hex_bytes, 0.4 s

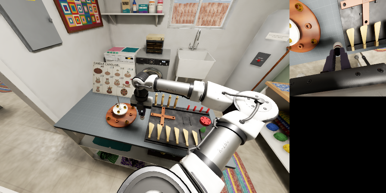R -16 453 365, 0 100 0, 98 0 -21, 14. Base. Camera 1441, 0 66 75, 100 0 0

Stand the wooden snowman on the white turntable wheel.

8F92FE806800800800FFF800800800
